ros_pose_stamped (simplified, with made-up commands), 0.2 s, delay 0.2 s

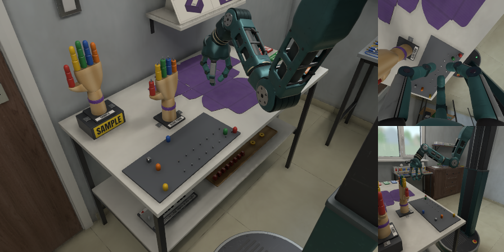R 478 -123 215, 1 0 -100, -100 -8 -1, 25, tips 0 -21 152, 18 11 153, -18 10 152. Base. Camera -147 542 790, 57 -49 -66, -66 -75 -1
pose: {position: {x: 0.4784, y: -0.1226, z: 0.2152}, orientation: {x: -0.735, y: 0.678, z: -0.002, w: 0.003}}
gripper: {position: 0.0253}
thumb: {thumb_x: 0.0000, thumb_y: -0.0210, thumb_z: 0.1519}
index: {index_x: 0.0182, index_y: 0.0105, index_z: 0.1526}
middle: {middle_x: -0.0181, middle_y: 0.0104, middle_z: 0.1521}
base: {forward: 0.0000, left: 0.0000, turn_left: 0.000}

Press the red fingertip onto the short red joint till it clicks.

pose: {position: {x: 0.4145, y: -0.1429, z: 0.1400}, orientation: {x: -0.693, y: 0.721, z: 0.001, w: 0.001}}
gripper: {position: 0.0254}
thumb: {thumb_x: 0.0000, thumb_y: -0.0211, thumb_z: 0.1519}
index: {index_x: 0.0179, index_y: 0.0108, index_z: 0.1526}
middle: {middle_x: -0.0182, middle_y: 0.0104, middle_z: 0.1521}
